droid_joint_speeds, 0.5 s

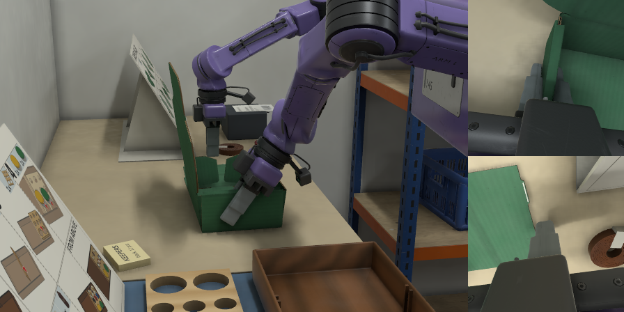R joints 105 56 54 87 -57 -79 41, 541 -361 33, 1 0 -100, 15 -99 0, 0. L joints 108 13 51 108 -101 -74 138, 514 42 33, 57 8 -82, 15 -99 0, 13. Torso joints 736. Base. Camera 546 1136 484, -4 -95 -30, -100 4 0

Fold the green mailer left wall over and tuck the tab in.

[0.00, 0.00, 0.00, -0.01, 0.01, 0.00, 0.00, 1.00, -0.01, -0.02, -0.02, -0.02, -0.02, 0.00, 0.02, 0.75, -0.002, 0.000, 0.000, 0.000]
